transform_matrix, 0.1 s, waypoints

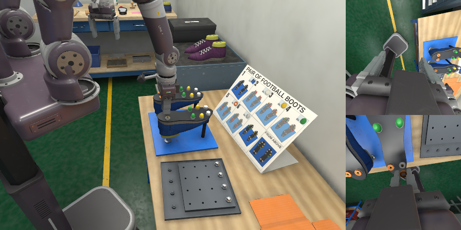R 350 -260 210, -1 0 -100, -56 -83 0, 20. L 370 138 391, 0 0 -100, 57 -82 0, 94. Base. Camera -140 -749 724, 58 53 -62, 69 -72 3
right matrix: 0.831 -0.556 -0.006 0.350 -0.556 -0.831 0.004 -0.260 -0.008 0.000 -1.000 0.210; gripper: 0.020
left matrix: 0.821 0.571 0.001 0.370 0.571 -0.821 0.000 0.138 0.000 0.001 -1.000 0.391; gripper: 0.094
base: 0.000 0.000 0.000

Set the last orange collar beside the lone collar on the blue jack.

right matrix: 0.825 -0.565 0.001 0.358 -0.565 -0.825 0.001 -0.263 0.000 -0.002 -1.000 0.194; gripper: 0.000
left matrix: 0.821 0.571 0.001 0.370 0.571 -0.821 0.002 0.138 0.003 -0.001 -1.000 0.391
